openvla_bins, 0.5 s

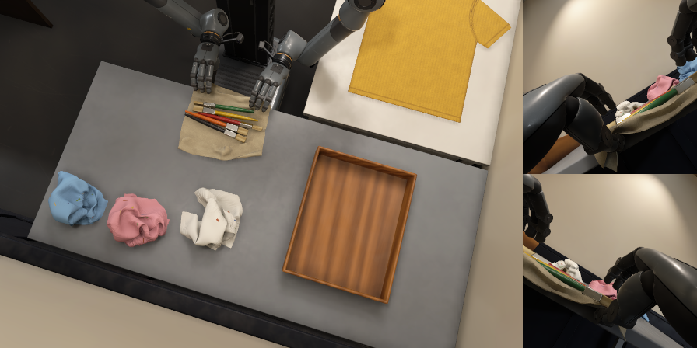R -167 -274 1219, -10 93 35, -13 33 -93, 43, tips 17 16 124, 26 75 125, 6 75 124, -15 76 121. L -14 -223 1209, -39 85 36, 18 -32 93, 44, tips 17 -15 124, 26 -76 125, 6 -76 124, -15 -75 121. Base. Camera 1165, 0 -20 -98

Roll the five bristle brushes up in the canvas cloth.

128 126 132 128 128 128 72 128 133 128 127 123 128 128 122 128 129 123 128 129 127 132 128 128 128 73 128 123 128 127 134 128 128 134 128 129 134 128 128 128 128
